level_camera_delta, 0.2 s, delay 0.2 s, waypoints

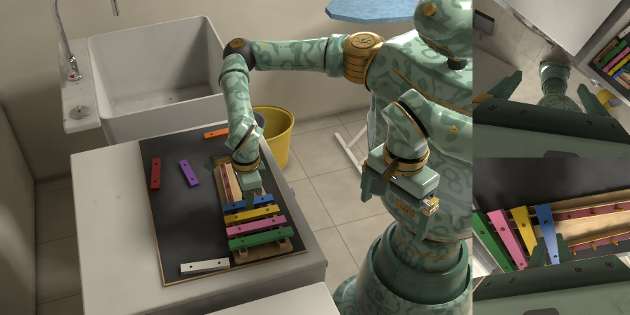R -27 999 940, 0 100 0, -25 0 97, 22. L 234 728 641, 0 100 0, -62 0 79, 110. Base. Camera 1056, -4 67 74, 100 6 0

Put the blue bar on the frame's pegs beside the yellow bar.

R500502500500500500478 L500500500 B500500500
